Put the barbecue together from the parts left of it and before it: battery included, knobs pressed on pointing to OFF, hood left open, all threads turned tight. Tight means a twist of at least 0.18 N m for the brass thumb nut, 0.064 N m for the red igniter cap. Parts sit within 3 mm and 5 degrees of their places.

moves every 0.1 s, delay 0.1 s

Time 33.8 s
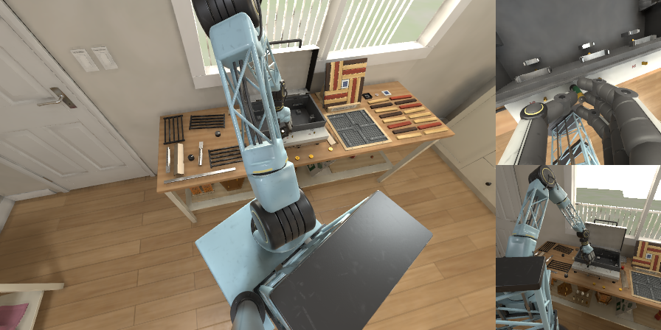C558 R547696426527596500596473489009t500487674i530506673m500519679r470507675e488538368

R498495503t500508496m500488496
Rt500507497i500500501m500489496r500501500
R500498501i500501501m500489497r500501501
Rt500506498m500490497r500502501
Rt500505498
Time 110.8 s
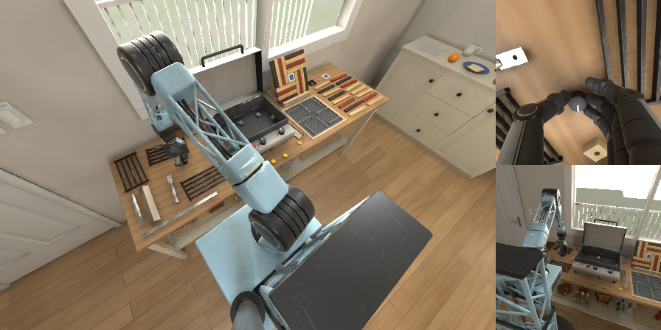C558 R399733403500600500487500599025t500475676i530520677m500523679r470522678e441565360

Rt500522491i500491497m500487495r500489496
Rt500519492
Rt500518493m500485495r500487496
hold
Ri500499500
hold
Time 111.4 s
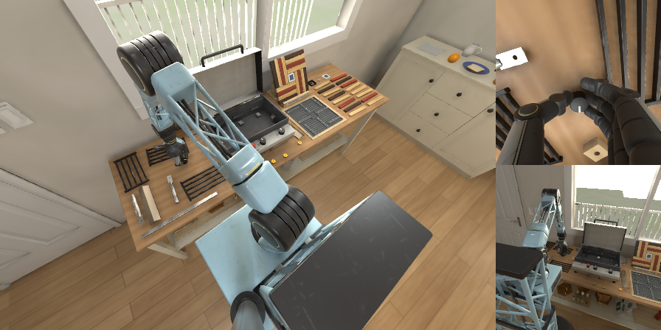C558 R399733403500600500487500599022t500479675i530511675m500524678r470522678e441565360

R500499500
R500492500
R500484500
R500475500
R500471500
R500472500
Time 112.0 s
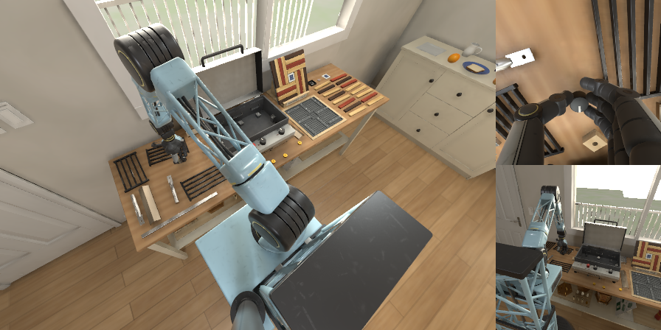C558 R399724403500600500487500599022t500479675i530511675m500524678r470522678e444558357

R501479500
R500489500
hold
hold
hold
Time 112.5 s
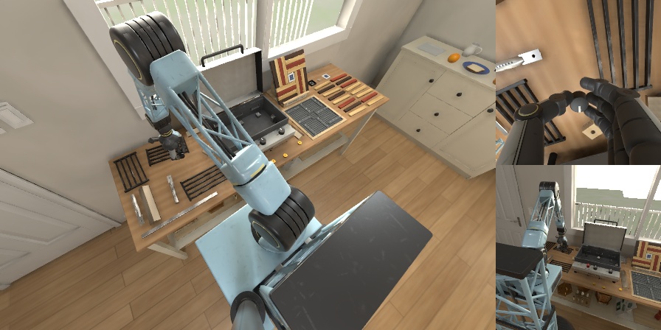C558 R399718403500600500487500599022t500479675i530511675m500524678r470522678e445554355

R504486500500496500500
R508471499501492500500
R513457499501488500500
R518453498501485499500
R525452499501482499500
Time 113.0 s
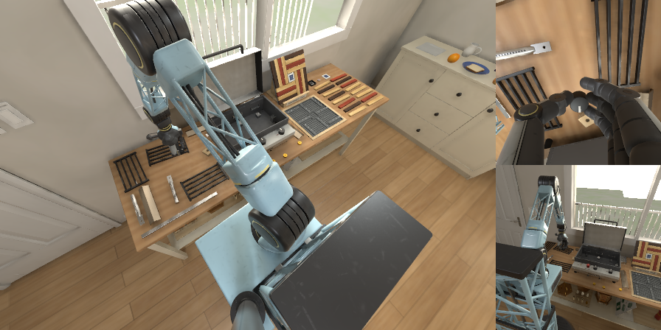C558 R404702403500600501471499596022t500479675i530511675m500524678r470522678e454543351

R532456498501480499500
R540465497501477499500t500516494m500484494r500486495
R547475497501475499500
R552486496501474500500
R555494496501474500500
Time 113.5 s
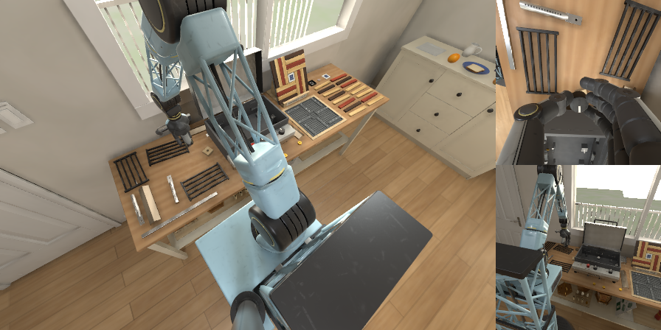C558 R426686401499600504434497575022t500479675i530511675m500524678r470522678e476526346

R556499496501473499500
R555500496501473499500
R553501496502473500500
R551501497502473501500
R547502497501474500500e533493500
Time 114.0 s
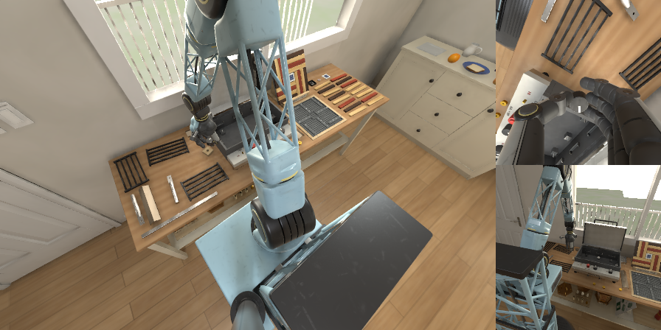C558 R454686398496600506406494534022t500479675i530511675m500524678r470522678e497520347

R545502497501475500500e526494497
R543502497501475500500e523494497
R543502497501475500500e524495498
R543502498501475500500e525496498
R542502497501475500500e527497499
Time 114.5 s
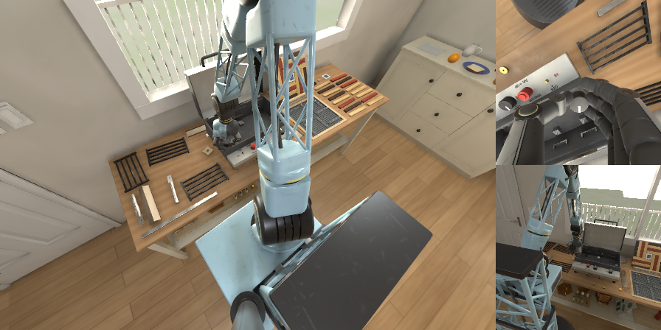C558 R477687396493600505401493488022t500479675i530511675m500524678r470522678e511517346

R542502497501475500500e528498499
R539508498501478500500e526502506
R531519498500482501500e522509516
R520526499500488500500e513515524
R510528500500494500500e503516525
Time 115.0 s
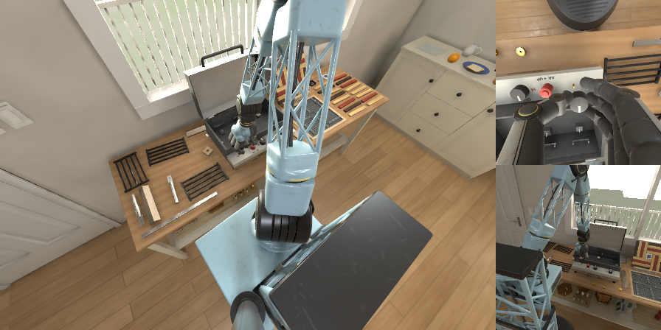C558 R495694395490599503412492454022t500479675i530511675m500524678r470522678e523520351

R502521500e497512519
Re496506509
hold
R500499499
hold
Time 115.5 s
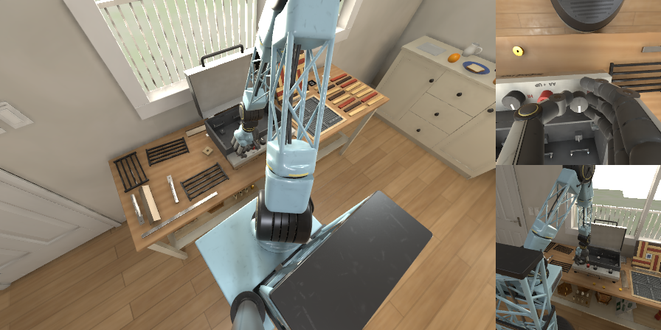C558 R495700395490599503412492453022t500479675i530511675m500524678r470522678e523523357

R500502501500500499500t500523490i500496498m500480492r500482493
R500505502499501498500t500525489i500495498m500479492r500481493
R499507502499502498500t500526489m500478492r500480493
R499507501t500525489
R500506500
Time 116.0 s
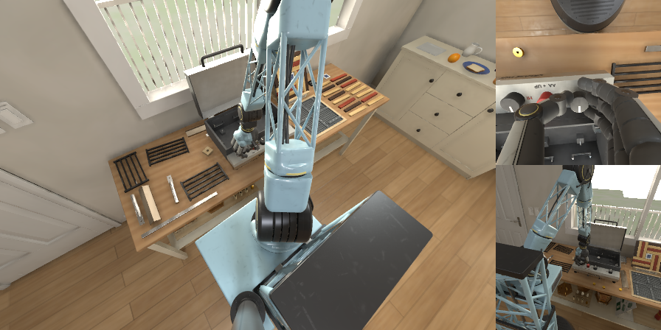C558 R495702395492600502411493454021t500480675i530507673m500524678r470522678e519525359

R500507499t500523490m500479492r500481492
R500506500t500522491i500501501r500481493
hold
Rt500521492m500480493r500482494
hold
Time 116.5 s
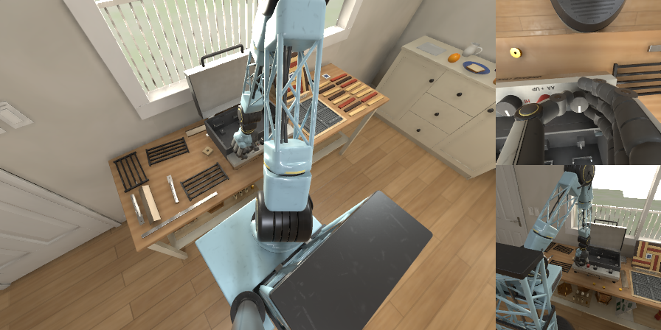C558 R495704395492600502411494454021t500479675i530507674m500523678r470522678e519526361

Rt500520492i500501500m500481493r500483494
R501500499500499500500t500519492i500502500
R501500500500496500500t500518493m500482494r500484494
R501501500500496500500
R501505500
R500508499500499500500
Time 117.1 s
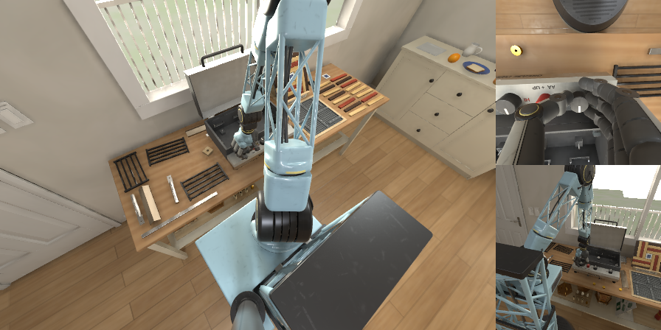C558 R495705396491600502413493451022t500479675i530509674m500524678r470522678e520527362

R500510499r500483494
R501512499
R501514499t500522490m500485495r500486495
R501516499t500522490i500499500m500484495r500485495
Rt500523490i500498500m500483495r500483495
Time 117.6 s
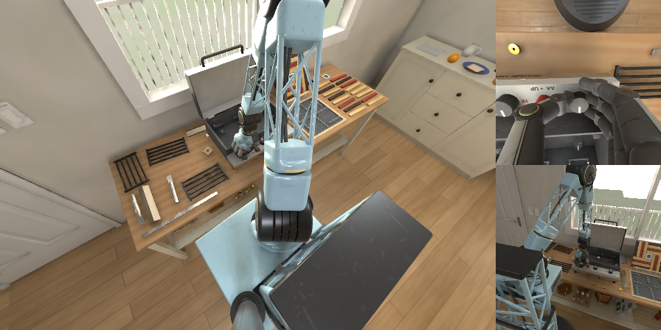C558 R495707396491600503414493450021t500481674i530509674m500525678r470523678e520529364

Rt500525488i500496499m500479494r500480494
R499513498498500499500t500526488
Rm500478494r500479494
hold
R499511498
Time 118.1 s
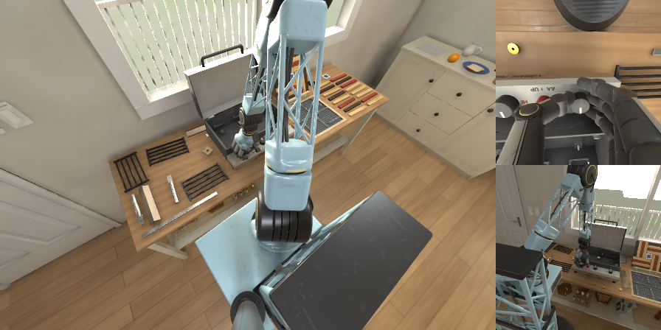C558 R495707396490599503414493450020t500482673i530506673m500525678r470524678e521529364

R499506498
R499502498
R499499498
R499498498
Rt500525487m500480493r500480493
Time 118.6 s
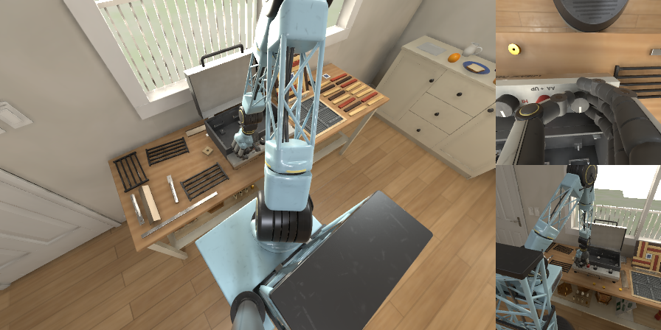C558 R495706396491600501414493450020t500481674i530505673m500524679r470524679e521528363

R500499498t500524489i500501500m500481494r500482494
Rt500522490i500502500m500483494r500483494
Rt500521491i500503501m500483495
R500500498t500511496i500501501m500491498r500491498
R500501498t500501500i500499500m500499500r500499500
R500502498t500500499m500501500r500501500
Rt500500499i500500499
R500501498t500500499m500501500r500501500
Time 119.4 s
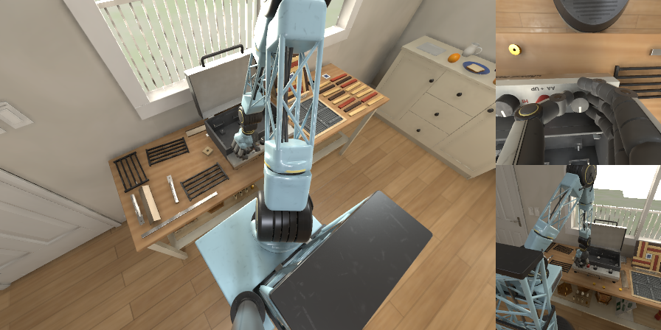C558 R495706396491600501414493450024t500479674i530507673m500526679r470526679e520528363

Rt500499500i500502500
Rt500496500i500506501m500505499r500504499
Rt500492501i500515503m500505499r500505499
Rt500492501i500516504m500503499
Ri500513503m500499500r500501499
R499496500i500508502r500498500
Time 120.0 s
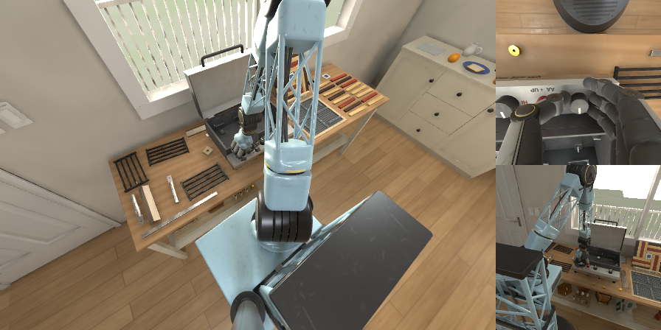C558 R495706395491600501414493450036t500472675i530521676m500530678r470531678e520528363

R500487500m500498500
R498476498i500503501
R495467495
R486470487
R473488475
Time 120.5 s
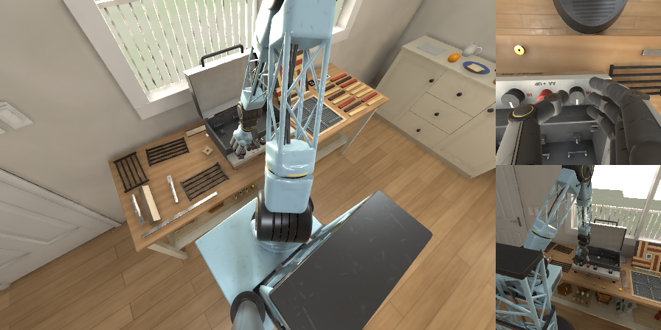C558 R494696394491600502414493450036t500470675i530528678m500529678r470528678e521520351

R463506466499501499500
R459515463e467504503
R460515463499501500500e470506505
R462513465499501500500e468506504
R461513467e464507502
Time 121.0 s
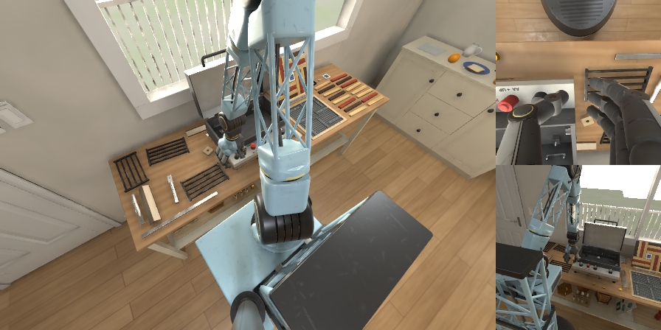C558 R475699376493600501413494452036t500470675i530528678m500529678r470528678e503521350

R459514470499500500500e461509501
R458514472499501500500e460510500
R455513475499501500500e459512499
R452514477499501500500e459514499
R449514481499501500500e459515498
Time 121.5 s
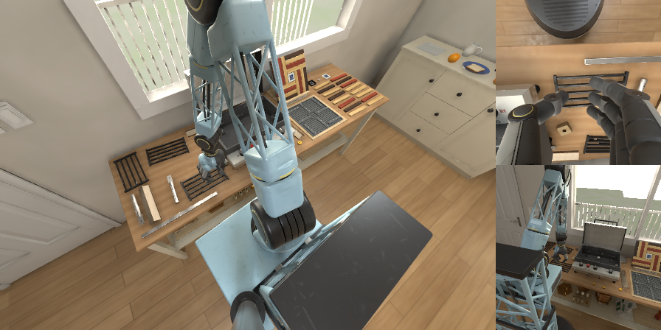C558 R452706362494600500412494453036t500470675i530528678m500529678r470528678e481526350

R448514484499501500500e460516497
R447513488499501500500e462517497
R446513491499501500500
R446513493
R447513494
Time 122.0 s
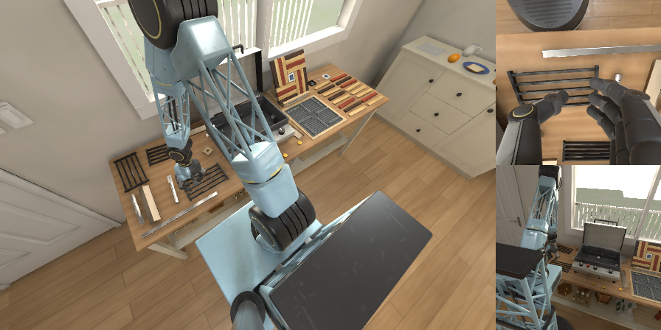C558 R424714356495600499411495454036t500470675i530528678m500529678r470528678e461536349

R447512494500501500500
R449511494
R458510495499501500500
R469507496
R484504499
